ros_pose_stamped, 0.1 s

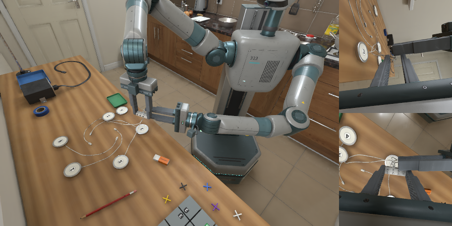R 459 -567 106, -1 0 -100, 34 94 0, 54. L 440 -545 96, -18 -98 0, 0 0 100, 28. Camera 974 -422 574, -75 -5 -66, -8 100 1
right_pose: {position: {x: 0.4590, y: -0.5675, z: 0.1061}, orientation: {x: -0.171, y: -0.985, z: 0.000, w: 0.003}}
right_gripper: {position: 0.0544}
left_pose: {position: {x: 0.4401, y: -0.5446, z: 0.0964}, orientation: {x: 0.705, y: -0.062, z: -0.064, w: 0.704}}
left_gripper: {position: 0.0282}

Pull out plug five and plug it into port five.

right_pose: {position: {x: 0.4597, y: -0.5640, z: 0.1063}, orientation: {x: -0.171, y: -0.985, z: -0.001, w: 0.003}}
right_gripper: {position: 0.0444}
left_pose: {position: {x: 0.4400, y: -0.5447, z: 0.0963}, orientation: {x: 0.705, y: -0.062, z: -0.064, w: 0.704}}
